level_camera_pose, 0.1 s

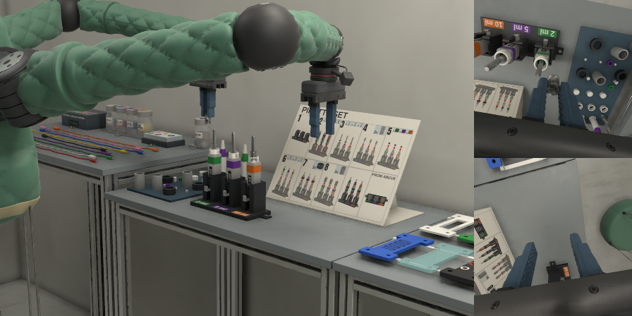R 203 318 1836, 0 100 0, -71 0 -70, 46. L -83 328 2200, -1 100 1, -65 -1 76, 16. Camera 591, 0 20 98, 100 0 0
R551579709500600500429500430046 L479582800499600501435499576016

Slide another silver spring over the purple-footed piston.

L489578790500600500435500576000
